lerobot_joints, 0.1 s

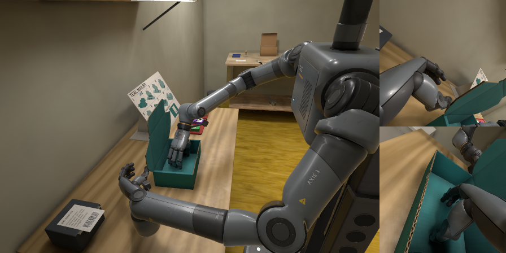R joints 44 47 -62 97 79 -47 -30, 548 -60 898, 0 0 -100, 23 97 0, 75, tips 17 0 124, 28 93 124, 6 92 124, -17 93 121. L joints 23 34 -17 70 130 -42 -5, 658 137 996, 3 -100 -5, -100 -3 0, 40, tips 16 -19 123, 26 -75 125, 6 -76 124, -15 -76 121. Torso joints 766. Base. Camera 317 686 1506, 22 -85 -49, -97 -22 -4
{"right_j1.pos": 44.3, "right_j2.pos": 46.6, "right_j3.pos": -61.9, "right_j4.pos": 96.6, "right_j5.pos": 79.0, "right_j6.pos": -47.2, "right_j7.pos": -29.6, "right_grip.pos": 79, "right_thumb_x.pos": 16.7, "right_thumb_y.pos": 0.4, "right_thumb_z.pos": 123.6, "right_index_x.pos": 27.8, "right_index_y.pos": 92.6, "right_index_z.pos": 124.4, "right_middle_x.pos": 5.6, "right_middle_y.pos": 91.8, "right_middle_z.pos": 123.7, "right_ring_x.pos": -16.7, "right_ring_y.pos": 93.1, "right_ring_z.pos": 121.1, "left_j1.pos": 23.2, "left_j2.pos": 33.5, "left_j3.pos": -17.2, "left_j4.pos": 70.0, "left_j5.pos": 129.7, "left_j6.pos": -42.2, "left_j7.pos": -5.3, "left_grip.pos": 42, "left_thumb_x.pos": 16.5, "left_thumb_y.pos": -18.8, "left_thumb_z.pos": 123.4, "left_index_x.pos": 26.1, "left_index_y.pos": -75.2, "left_index_z.pos": 124.6, "left_middle_x.pos": 5.6, "left_middle_y.pos": -75.6, "left_middle_z.pos": 124.5, "left_ring_x.pos": -15.2, "left_ring_y.pos": -75.8, "left_ring_z.pos": 120.6, "t1.pos": 765.8, "forward.pos": 0.0, "left.pos": 0.0, "turn_left.pos": 0.0}

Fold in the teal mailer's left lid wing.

{"right_j1.pos": 43.8, "right_j2.pos": 45.2, "right_j3.pos": -62.5, "right_j4.pos": 93.9, "right_j5.pos": 79.2, "right_j6.pos": -46.4, "right_j7.pos": -31.5, "right_grip.pos": 79, "right_thumb_x.pos": 16.8, "right_thumb_y.pos": 0.7, "right_thumb_z.pos": 123.7, "right_index_x.pos": 28.0, "right_index_y.pos": 91.9, "right_index_z.pos": 124.4, "right_middle_x.pos": 5.6, "right_middle_y.pos": 93.1, "right_middle_z.pos": 124.4, "right_ring_x.pos": -17.1, "right_ring_y.pos": 93.2, "right_ring_z.pos": 121.1, "left_j1.pos": 18.5, "left_j2.pos": 35.9, "left_j3.pos": -18.6, "left_j4.pos": 78.3, "left_j5.pos": 129.7, "left_j6.pos": -38.3, "left_j7.pos": -3.5, "left_grip.pos": 43, "left_thumb_x.pos": 16.8, "left_thumb_y.pos": -18.4, "left_thumb_z.pos": 123.3, "left_index_x.pos": 26.1, "left_index_y.pos": -74.5, "left_index_z.pos": 124.5, "left_middle_x.pos": 5.6, "left_middle_y.pos": -75.9, "left_middle_z.pos": 124.5, "left_ring_x.pos": -15.4, "left_ring_y.pos": -75.7, "left_ring_z.pos": 120.5, "t1.pos": 765.5, "forward.pos": -0.1, "left.pos": 0.0, "turn_left.pos": 0.0}
